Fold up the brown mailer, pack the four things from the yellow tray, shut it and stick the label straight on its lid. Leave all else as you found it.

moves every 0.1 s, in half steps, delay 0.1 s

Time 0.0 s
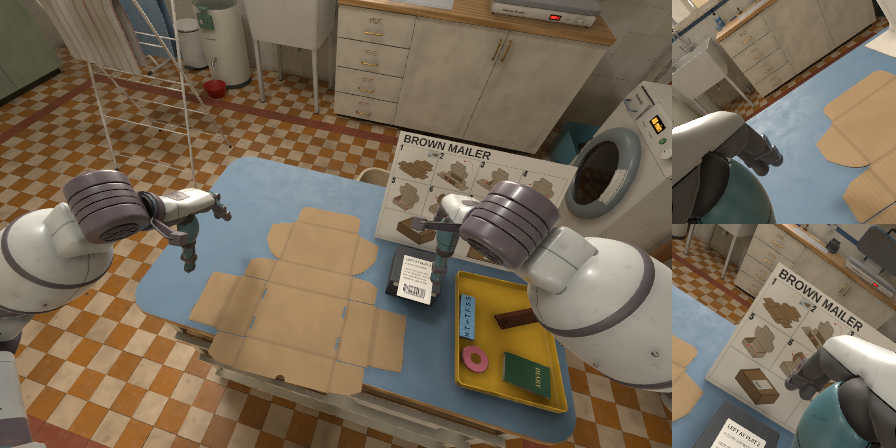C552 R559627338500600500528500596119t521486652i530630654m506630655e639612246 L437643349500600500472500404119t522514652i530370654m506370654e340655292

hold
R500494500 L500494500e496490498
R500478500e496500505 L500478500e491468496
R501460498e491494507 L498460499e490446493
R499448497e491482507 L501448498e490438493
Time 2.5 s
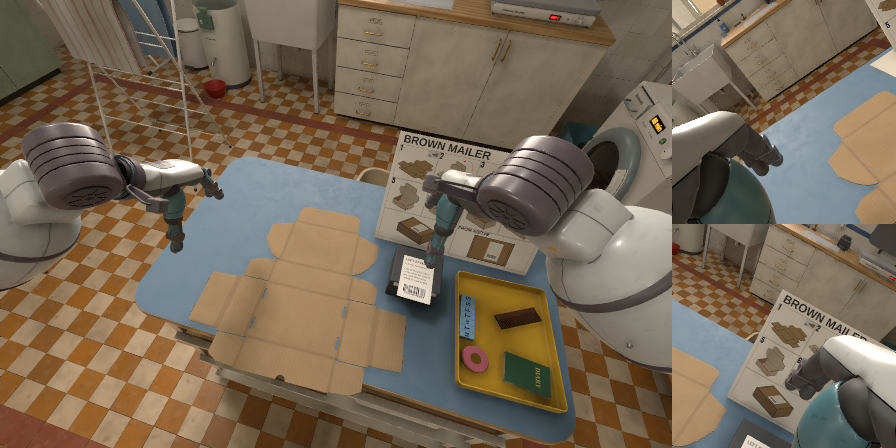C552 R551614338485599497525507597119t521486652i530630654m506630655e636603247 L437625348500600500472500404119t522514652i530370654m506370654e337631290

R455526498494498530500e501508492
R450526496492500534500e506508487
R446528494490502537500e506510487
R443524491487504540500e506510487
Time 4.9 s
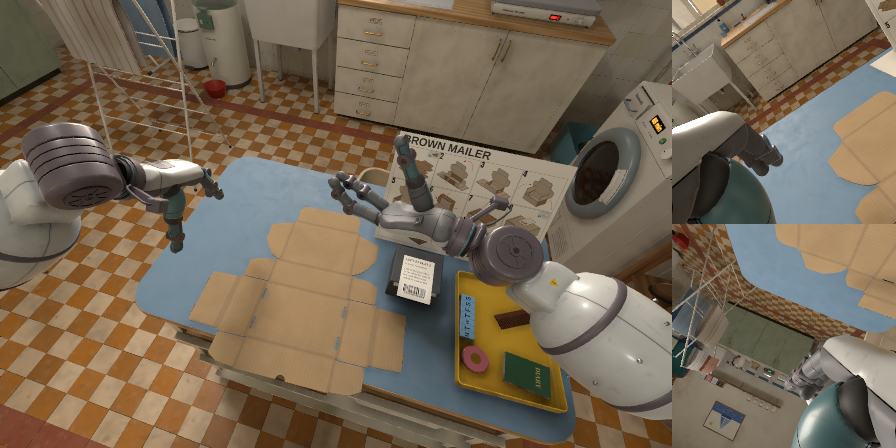C552 R520584349439436548437575520119t521486652i530630654m506630654e642611231 L437625348500600500472500404119t522514652i530370654m506370654e337631290

R548474530448516554500
R547486527446514553500
R548494525446514553500
R545506522445514550500
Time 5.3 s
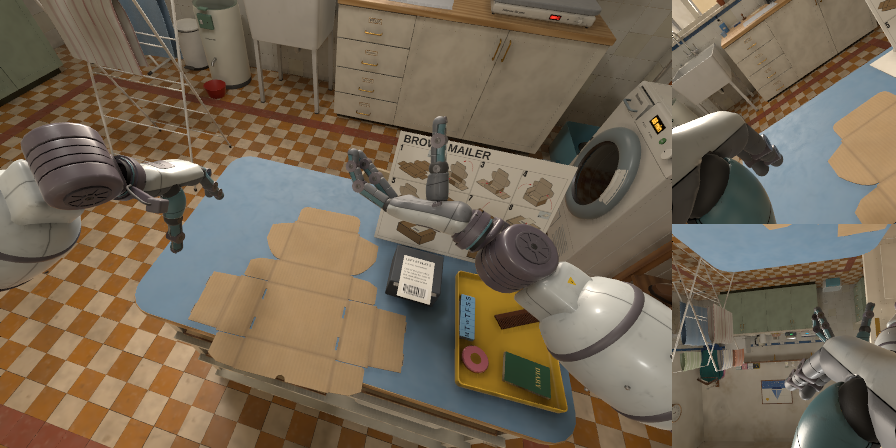C552 R530580356467440573416554506119t521486652i530630654m506630654e643611228 L437625348500600500472500404119t522514652i530370654m506370654e337631290

R542516518446512549500e503500488
R537524514444512548500e503502488
R533536510442512549500
R531538505443512547500
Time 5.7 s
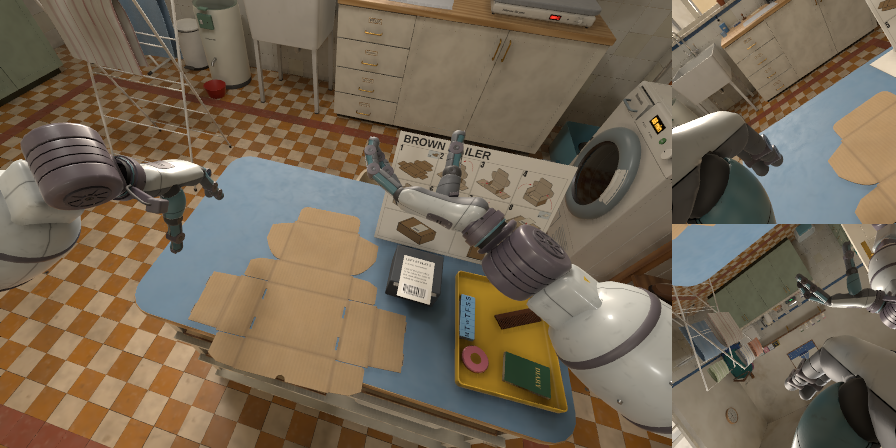C552 R540583360492466594402521499119t521486652i530630654m506630654e644611225 L437625348500600500472500404119t522514652i530370654m506370654e337631290

R525542502445512542500e504498491
R525546502445514537500e501498498
R524552504443516532500e501500503
R525554502442518527500e499498508
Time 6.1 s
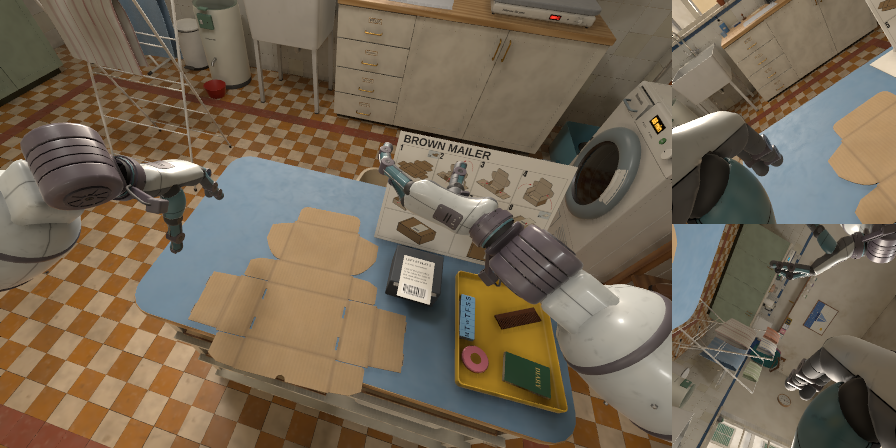C552 R547596362506510599401488508119t521486652i530630654m506630654e644611224 L437625348500600500472500404119t522514652i530370654m506370654e337631290

R520554498443518521500e495502515
R514556488444516519500e495504517
R509552480445512517500e495504517
R505550469446508514500e495500515
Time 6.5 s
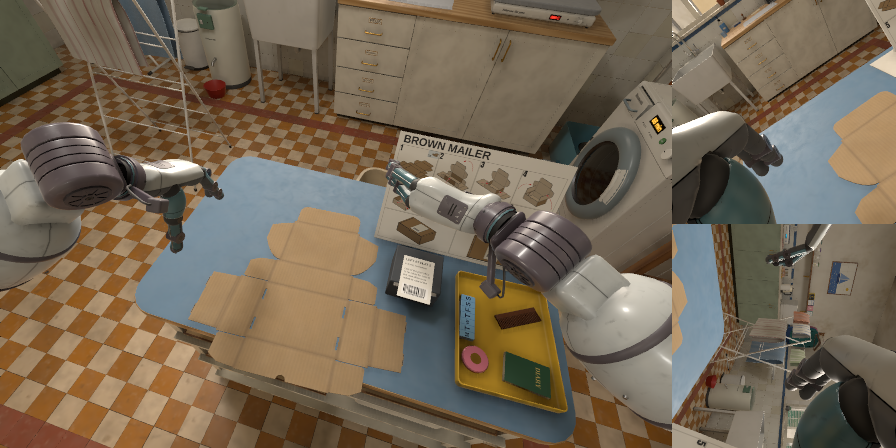C552 R551609360512550586406479526119t521486652i530630654m506630654e643611226 L437625348500600500472500404119t522514652i530370654m506370654e337631290

R500544461447506512500e491502520
R494540454448504510500e494502519
R491532450450502509500e494502519
R490528448453500508500e495502517
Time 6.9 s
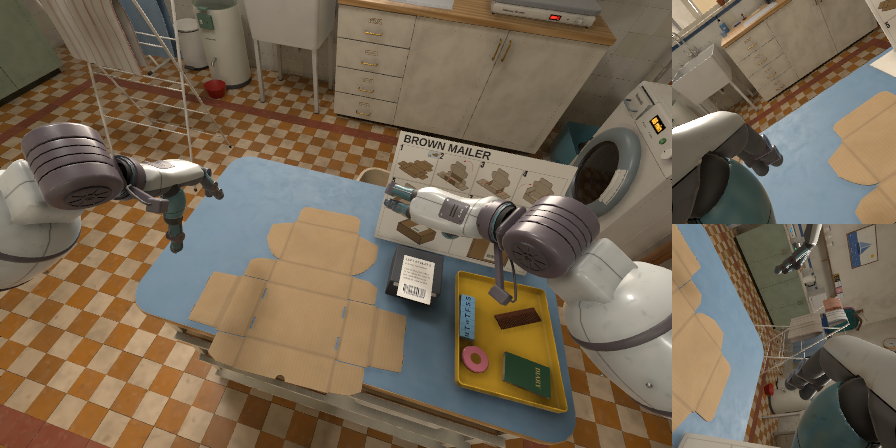C552 R551619350510578561408483536119t521486652i530630654m506630654e642612229 L437625348500600500472500404119t522514652i530370654m506370654e337631290

R491520446456498507500e492500518
R491514446459496504500e495498515
R491510446463494504500e494500515
R492506448466494503500e494506515
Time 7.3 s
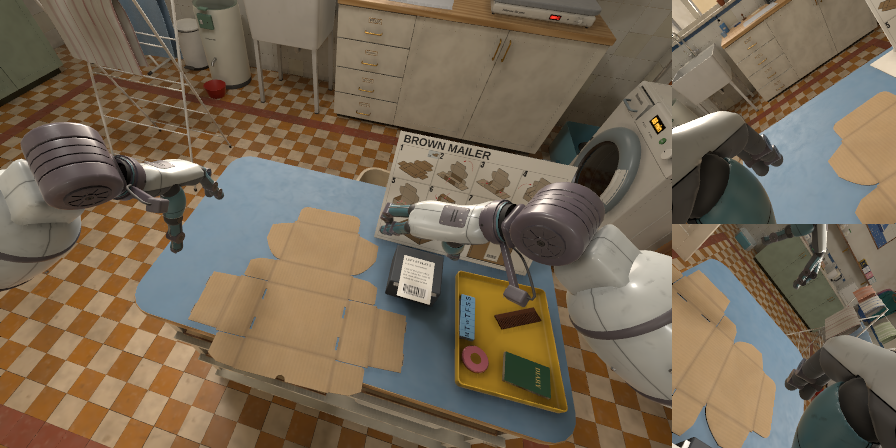C552 R549624339505592539408489539119t521486652i530630654m506630654e641612232 L437625349500600500472500404119t522514652i530370654m506370654e337631290

R493502451468494504500
R493500456471494503500
R496498459475494502500
R496496463478494501500
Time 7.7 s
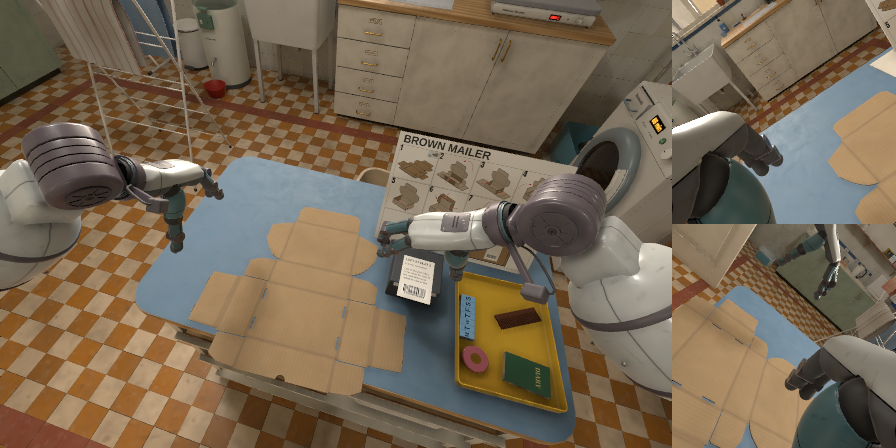C552 R547625328502598518407495536119t521486652i530630654m506630654e641612234 L437625349500600500472500404119t522514652i530370654m506370654e337631290

R498496469482494501500e496504509
R498494475485496500500e495506511
R500496480487496501500
R500496485491496500500
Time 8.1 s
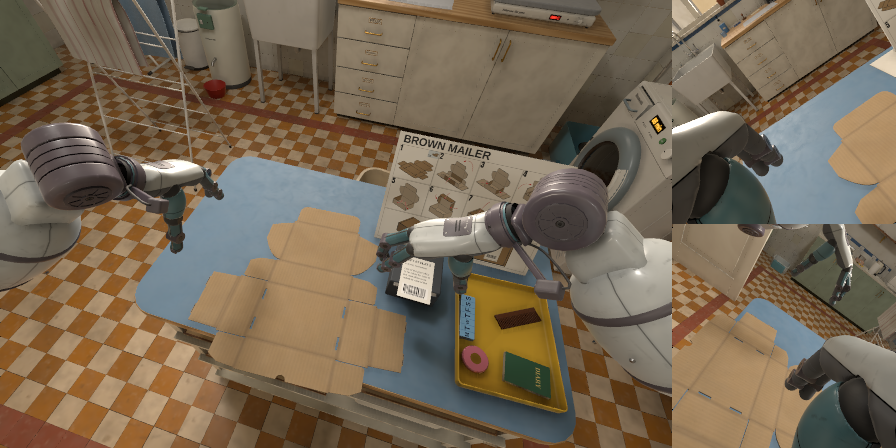C552 R546624319500600504405499533119t521486652i530630654m506630654e640613235 L437625348500600500472500404119t522514652i530370654m506370654e337631290

R500498489496498500500
hold
R498500499498500499500
hold
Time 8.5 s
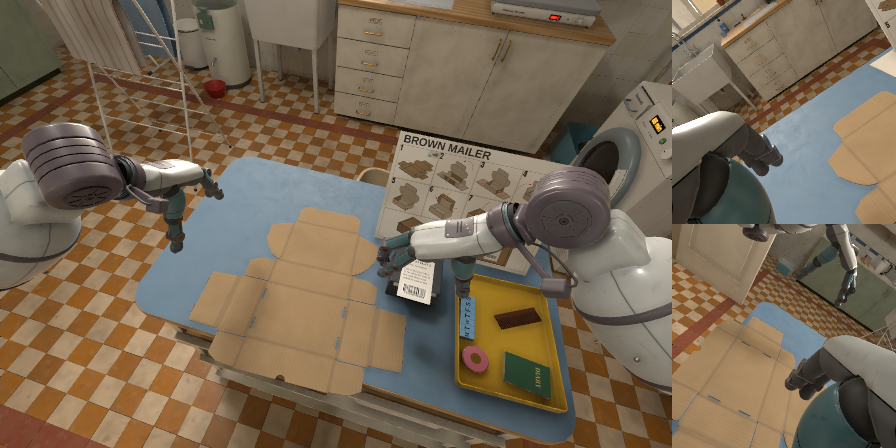C552 R546623317500600501405500531119t521486652i530630654m506630654e640612235 L437625348500600500472500404119t522514652i530370654m506370654e337631290

hold
hold
Lm500501500
Li498500500m500518500
Li495500500m500549485
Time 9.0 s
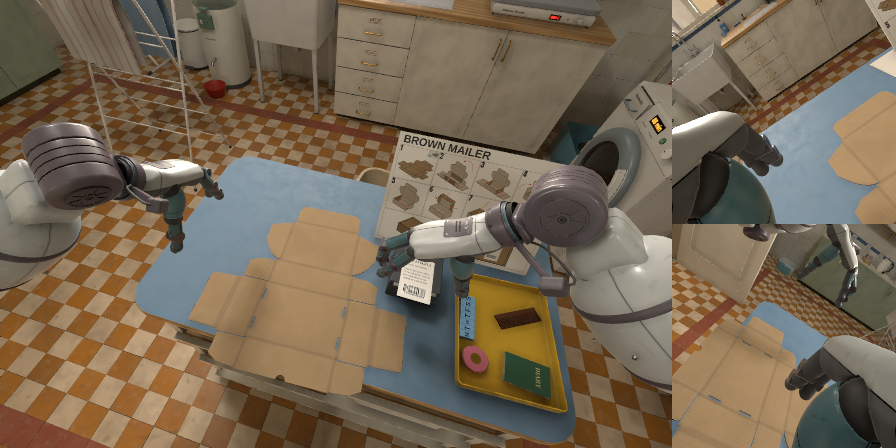C552 R546623317500600500405500531119t521486652i530630654m506630654e640612236 L437625348500600500472500404119t522514652i530370654m506371655e337631290

Li493500499m502566457
Li494500499m503551443
Lm503523458
hold
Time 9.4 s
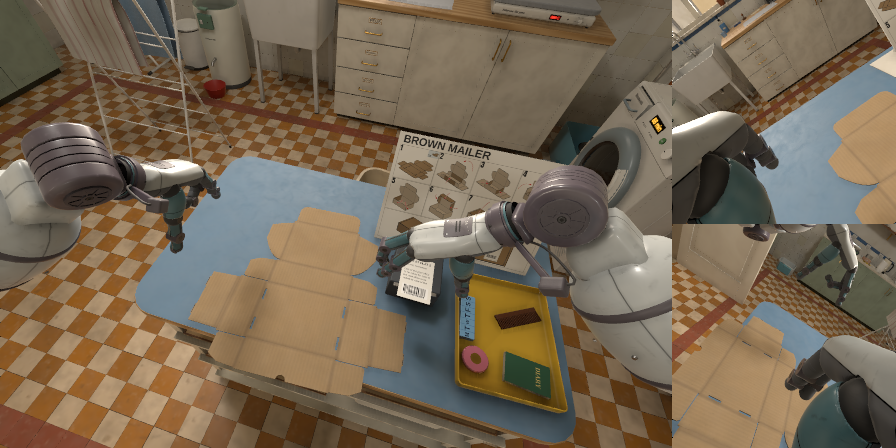C552 R546623318500600500405500531119t521486652i530630654m506630654e640612236 L437625348500600500472500404086t522514652i522371653m508443604e337631290

Lm500501495
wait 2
Rt500497499i500505498m500502499
Rt498487494i500517492m500509495
Rt498479488i500524484m500517489
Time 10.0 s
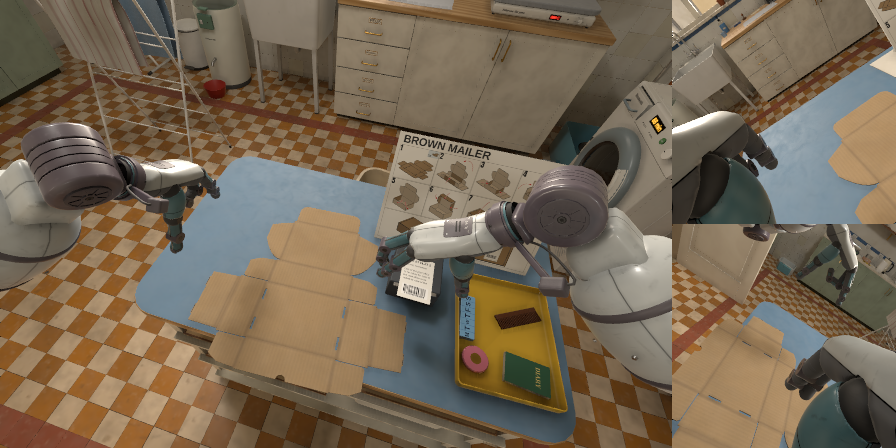C552 R546623318500600500405500531119t521486652i530631653m506631654e640612236 L437625348500600500472500404085t522514652i522371653m508446594e337631290

Rt501475482i500523482m500524482
Rt499483486i500514486m500516486
Rt499491491i500508490m500509491
Rt501496495m500506494
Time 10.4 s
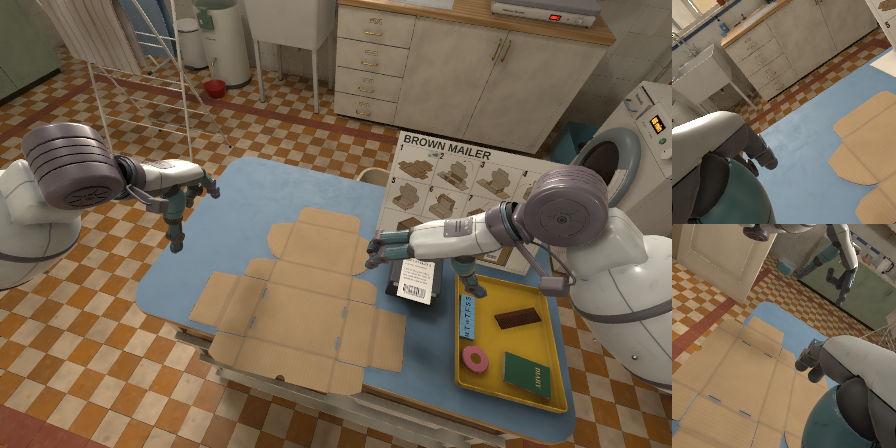C552 R546623318500600500405500531119t521462637i530654637m506652639e640612236 L437625348500600500472500404085t522514652i522371653m508446594e337631290

hold
hold
hold
R500534500t500501501i500500501m500500501 L530528491499500502500t500499500i500505501
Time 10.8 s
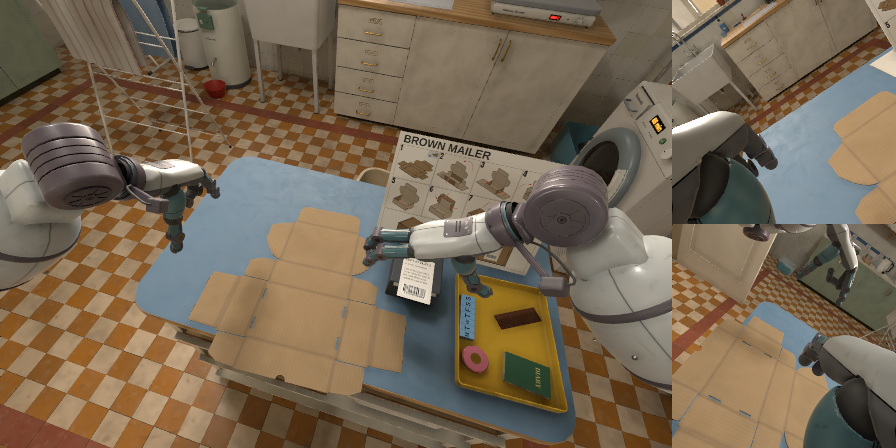C552 R546623318500600500405500531119t522455630i530659630m506660631e640612236 L437625348500600500472500404085t522514652i522371653m508446594e337631290

R501568498t500504503i500496504m500496504 L561556481498500504500t500496501i500511502e526512526
R503600499i500497502m500498501 L588582473499500506500t500493502i500513502e546528540
R504606500t500501500i500499501m500499501 L599590469499500508500t500491501i500512501e564542549
R500602500t500501500i500499500m500499500 L605598465497500507500t500490500i500511500e573542553
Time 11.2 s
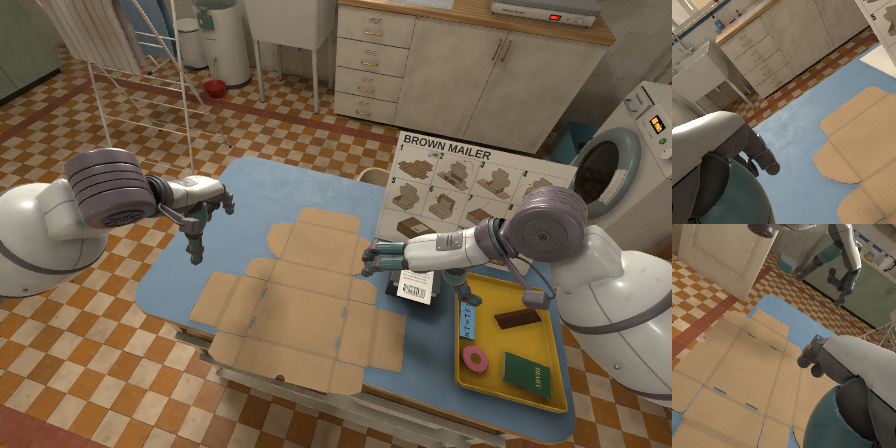C552 R546632317500600500405501531119t522458632i530657633m506658634e640617233 L444632346498600499472499404079t522511652i522379654m508446593e342634295

R500584500t500506504i500496503m500497502 L601594468497500507500t500490500i500511500e576542550
R500550500502500501500t500501501i500500501m500499501 L589584471499500506500t500490500i500511494
Rt500502502i500501500 L575570474500500504500t500490500i501510489
Rt500498499i500501500m500501501 L544540484t500491498i502509484
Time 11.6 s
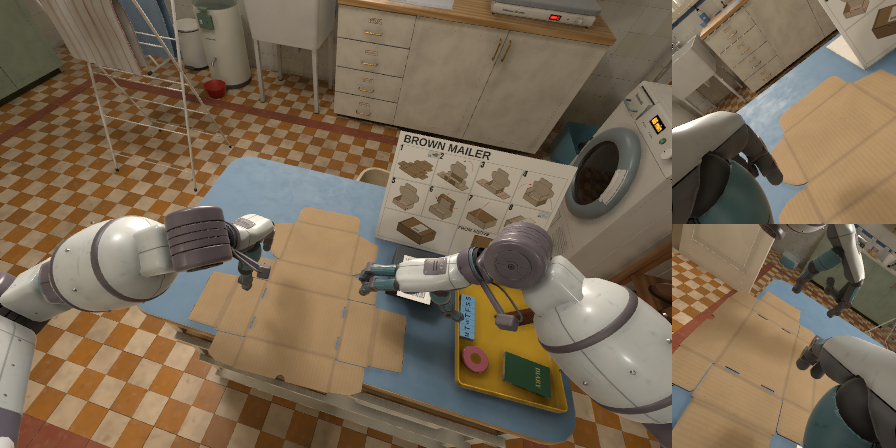C552 R546653318500600499405500531119t522462634i530655635m506656635e640623228 L467654338492600497473495404055t522497654i522397653m508446593e358644305

Lt500491493i501503492
Lt501490486i501503492
R498500499 L498500499t502489482i501503495
Lt501495490
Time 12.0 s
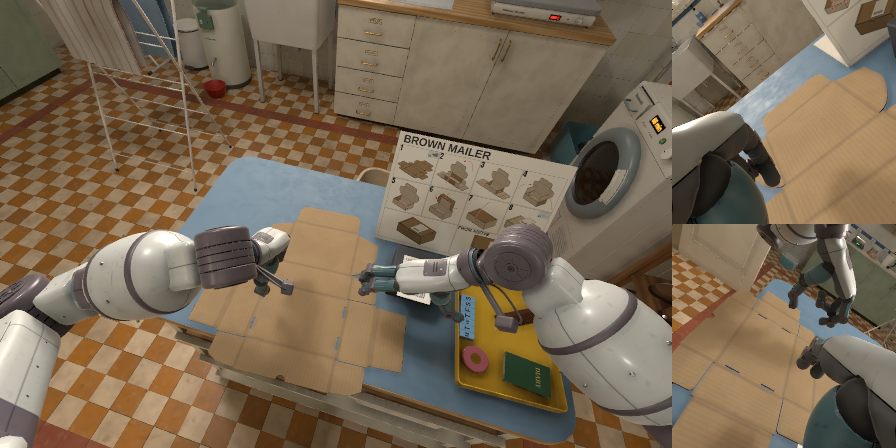C552 R546652318500600500405500531119t521460634i530656634m506657636e640623228 L472659336491600498473496404037t523483646i524406639m508446593e364649307

Lt501496494 B500501500
Lt500499501i500502500m500500499 B499504500
Lt500501500i500500501 B498510501
Lt500501500 B497516501
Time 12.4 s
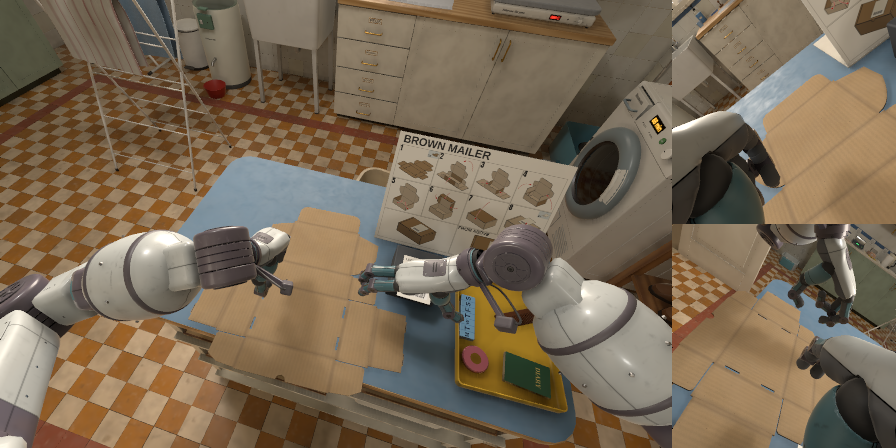C552 R546653318500600500405500531119t521460633i530656635m506657636e640623228 L472659336491600498473495404028t524476635i525409635m508446593e363649307

Lt500499497i500499500 B496521501
Lt500498498 B496525501
B495530502
B494533502
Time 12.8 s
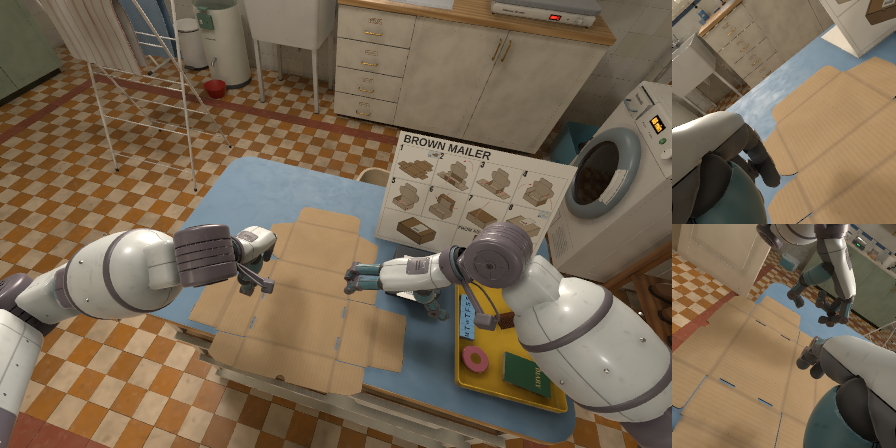C552 R537653319500600500405500531119t521460633i530656635m506657636e631623229 L463659337491600498473496404028t524476633i525409635m508446593e355649307

B493536502
B493537502
B493538502
B493538502
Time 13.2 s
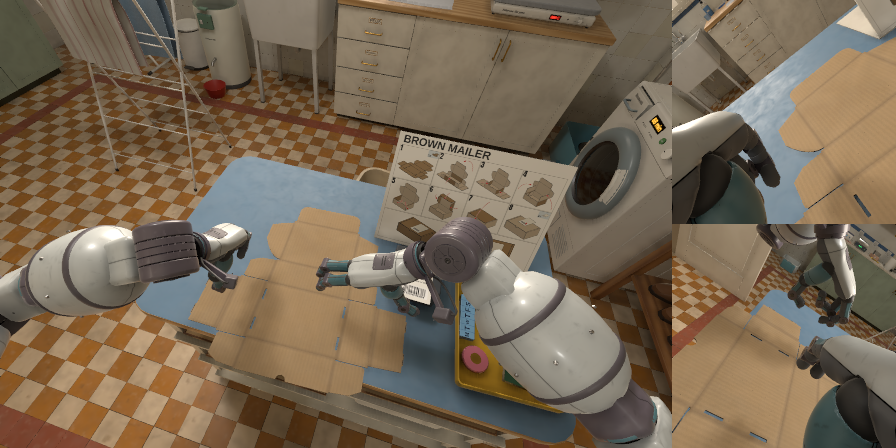C552 R524653320500600500405500530119t521460633i530656635m506657636e616623231 L450659338491600498474496404028t524475633i525409635m508446593e339649308

B493538502
B493536502
B494534502
B495530502
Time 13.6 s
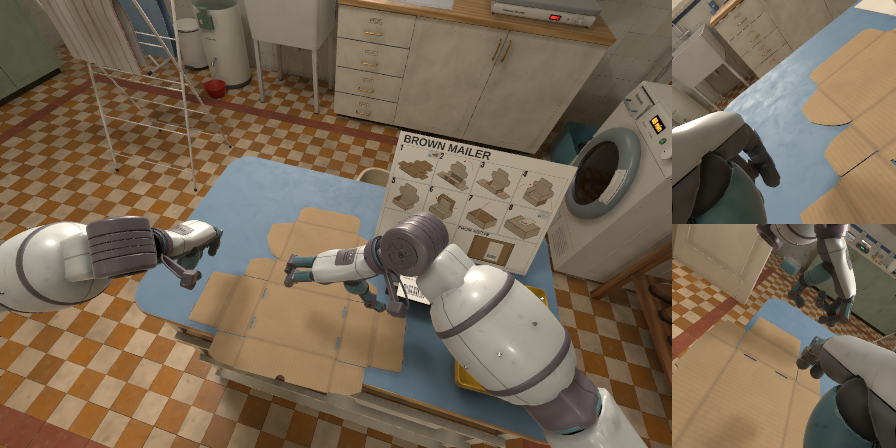C552 R505653322500600500405500530119t521460633i530656635m506657636e600623234 L431659340491600498474496403028t524475633i525409635m508446593e323649308

B495526502
B496521502
B497517501
B498511500
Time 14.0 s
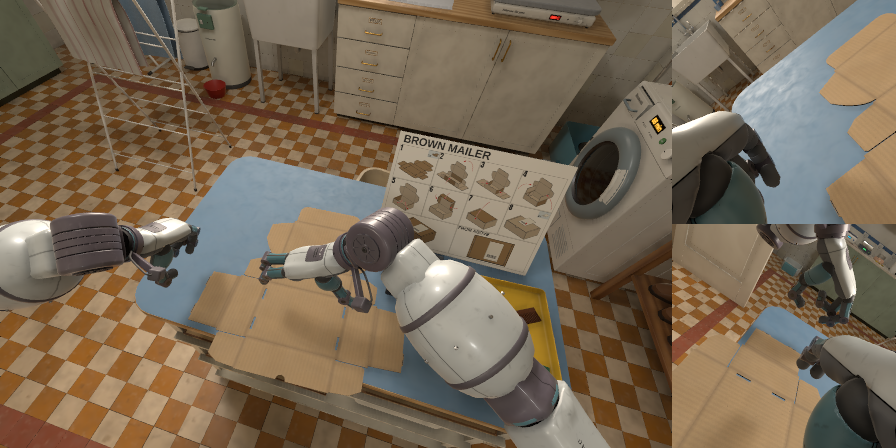C552 R493653323500600500404500529119t521460633i530656635m506657636e589623236 L418659341492600498475496403028t524475633i525409635m508446593e311649308

B499506500
hold
hold
hold
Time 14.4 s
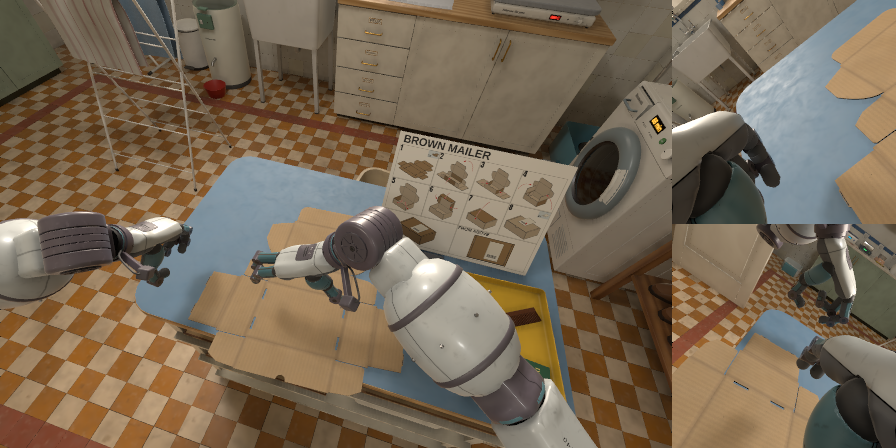C552 R489653324500600500404500529119t521460633i530656635m506657636e586623236 L415659341492600498475496403028t524475633i525409635m508446593e307649309

hold
hold
R496528498 L500526500
R494560498 L501546498
